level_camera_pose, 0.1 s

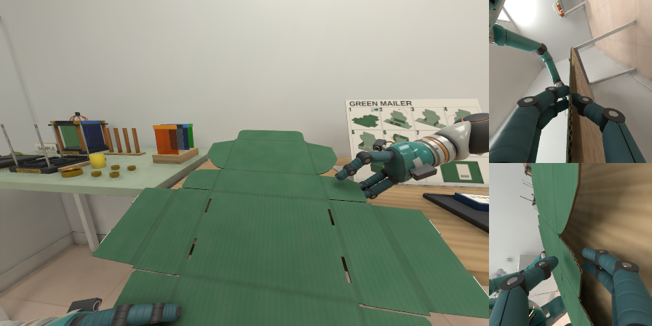R 222 139 332, -88 46 12, 48 82 33, 36, tips 0 -27 145, 12 25 147, -12 27 147. L -94 249 138, 99 -10 10, 5 90 44, 0, tips 0 7 144, 12 -8 146, -12 -8 146. Base. Head 7 16. Camera 986, 0 27 96, 100 0 0
R556535333412546512548582533036t500500500i500500500m500500500 L477562285599490510505590544000t500500500i500500500m500500500 B500500500 E500500

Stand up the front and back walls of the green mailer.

R546534334412546512548581533026t500504500i500495500m500496500 Lt500488494i500510496m500511496 E499499
